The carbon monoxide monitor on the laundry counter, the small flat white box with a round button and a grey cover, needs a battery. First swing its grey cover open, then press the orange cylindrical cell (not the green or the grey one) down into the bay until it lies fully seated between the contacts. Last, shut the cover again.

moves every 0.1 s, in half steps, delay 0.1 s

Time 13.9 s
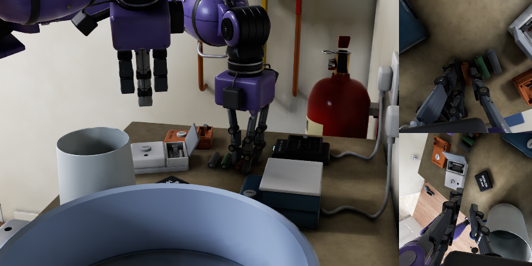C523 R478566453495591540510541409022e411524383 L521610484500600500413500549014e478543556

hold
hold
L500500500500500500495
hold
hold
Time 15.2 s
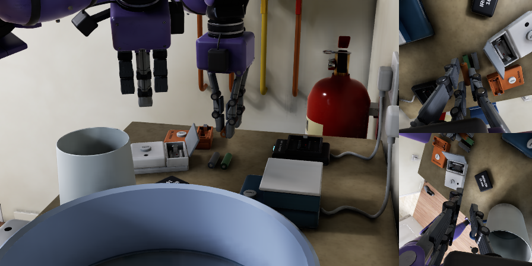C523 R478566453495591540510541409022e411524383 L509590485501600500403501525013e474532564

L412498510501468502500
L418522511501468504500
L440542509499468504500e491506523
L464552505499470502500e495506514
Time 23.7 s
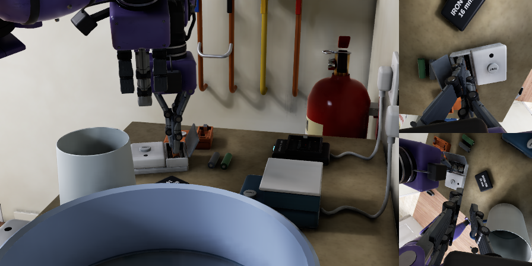C523 R478566453495591540511541409022e411524383 L487604489500600501401500488000e472536571

hold
hold
hold
hold
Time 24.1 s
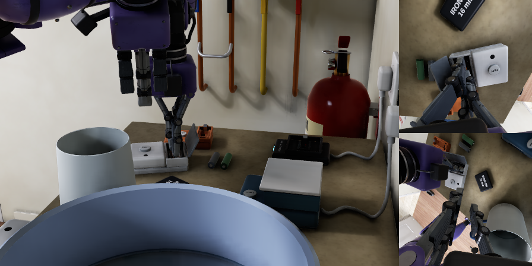C523 R478566453495591540510541409022e411524383 L487605489500600501401500489000e472536571

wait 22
L500488500
L500470500498496501510
L501464502497484503509
L501472502495470503516
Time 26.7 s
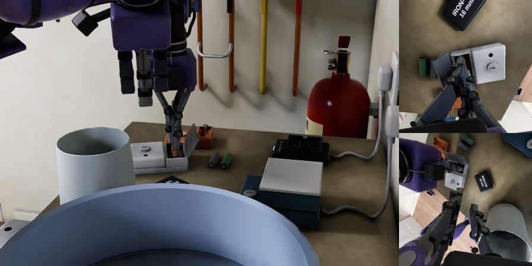C523 R478566453495591540510541409022e411524383 L487600489499600500401499483000e471535572

L505476503493464504500e491484513
L507476504493464506523
L508478506493464506500
L508480506495464505523
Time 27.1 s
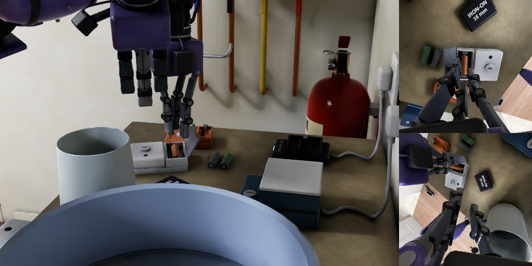C523 R478566453495591540510541409022e411524383 L488595490497600494410494457017e469532575

L508484508495464505500
L506486509493464504507
L504488509493464504500
L503490512495464505504
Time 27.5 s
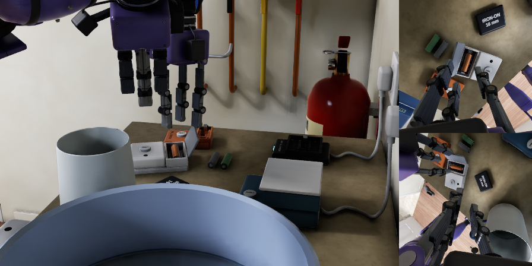C523 R478566453495591540510541409022e411524383 L490591491496599488426489434039e467531579

L501494512495464505500
R501504502 L501498510493464506500
R498516515 L499502511493464506500
R493530531e505506503 L496502509495464503500
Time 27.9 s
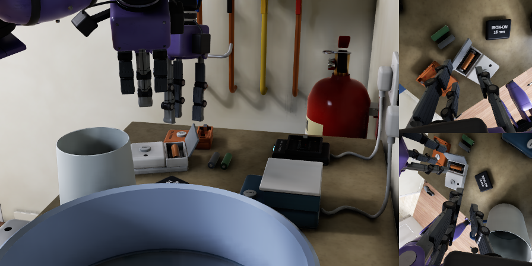C523 R478567454495591540510541409022e412524383 L490591494495598482448482416042e464530584

R490544542e510510506 L496502507495464503500
R490554548e515518509 L493500506493464506500
R490562548e517524510 L493502504493464506500
R491564544e515526509 L494502502493464506500e486490516
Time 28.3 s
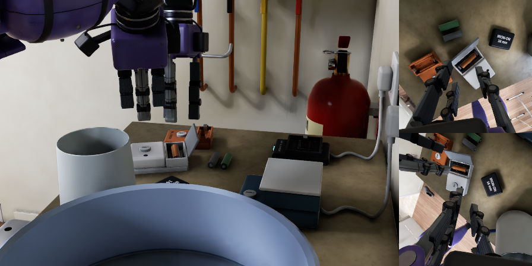C523 R476579464495592540510540409022e415528385 L488591495498597477474477406042e460530589

R492568539e514526507 L494506502493464506500
R494568534 L495510503495464503500
R495566528 L495524503495464503500
R497554521 L496532501495466505500
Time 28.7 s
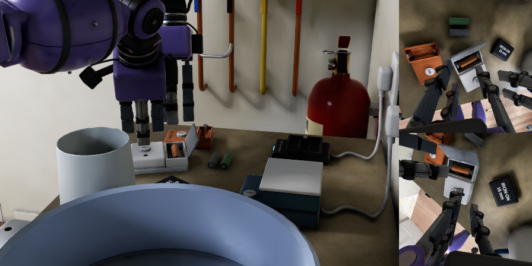C523 R475594472495591540511540409022e418534387 L487594496502596472502472404042e457529592

R498546515 L498540501497480503500
R498532509 L502538499498494501500
R499516504 L502524501
L500508500
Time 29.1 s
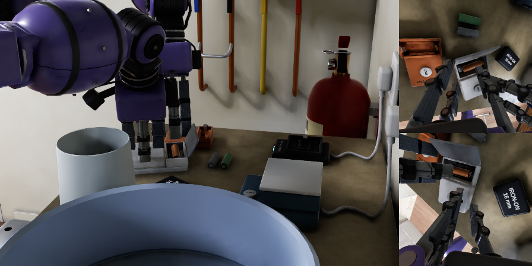C523 R474601475495591540510541409022e420538388 L487601496503596471512471405042e457531593

hold
hold
R499510498500502500500 L499506498
R498520499 L499512498500502500500
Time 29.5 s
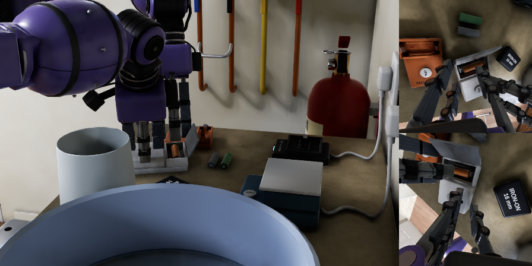C523 R474602475496591540510541409022e420539388 L487602496503596471511471405042e457531592

R498526499 L499516498
R500524500 L500518500
R500516500 L501518502
L501518502
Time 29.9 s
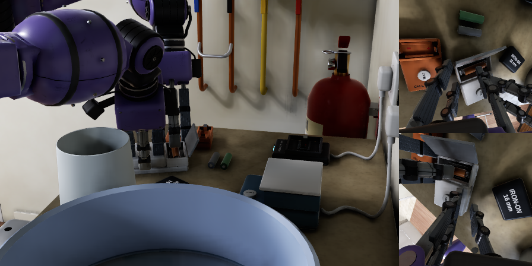C523 R474605474496591541510541409022e419541388 L487605496503596471511471405042e458532592

L502518501
L501520504
L502526506
L502528506
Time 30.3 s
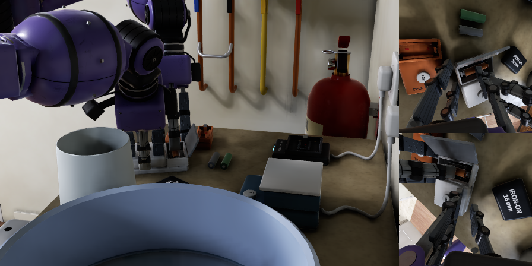C523 R474605474496591541510542410022e419541388 L487607496504595469510469405043e458533593

hold
hold
hold
L501500504e506492490
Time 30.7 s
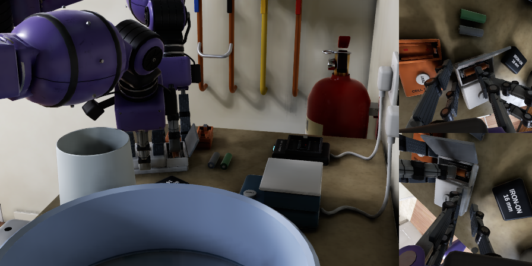C523 R474605474496591542510542410022e419541388 L487607496504595468510468406043e457533593

L502474501507500502506
L509442496504498501500
L519426495
L539442500
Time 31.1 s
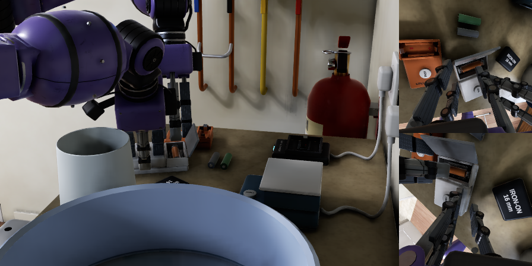C523 R474605474496591542510542410022e419541388 L489596495503596471511471405049e457529592

L557470506
L564496506
L555514506
L530526503
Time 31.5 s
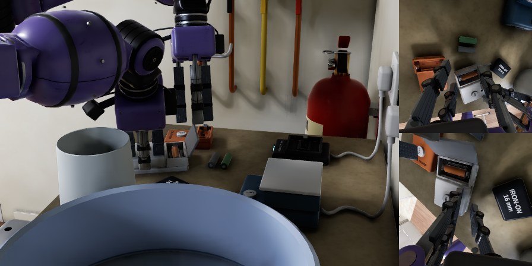C523 R474605474496591542510542410022e419541387 L501594497503596471511471405050e460531589

L502528499
L483516498
L475500498
L475496498
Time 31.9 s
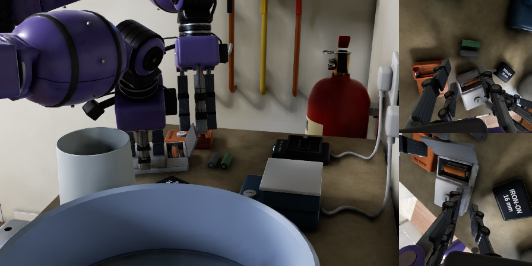C523 R474605474496591542510542410022e419541387 L498597496503596471511471405050e460531590

L475498498
L476500496
L478504495
L479508497
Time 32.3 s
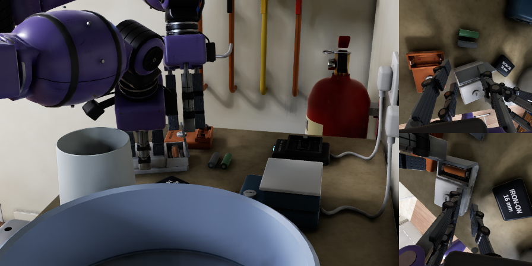C523 R474605474496591542510542410022e419541388 L493597496503596471511471405050e459531591

L479510499
L483514498
L485518498
L487520497
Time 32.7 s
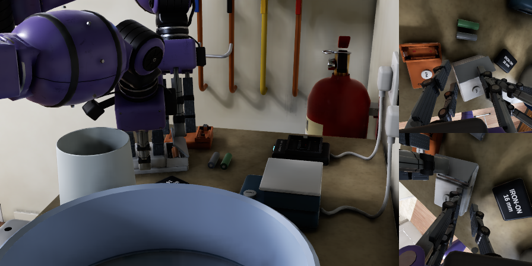C523 R474605474496591542510542410022e419541388 L488600495503596471511471405050e458531592

L489522499
L492524500
L496522499e501498498
L500522500
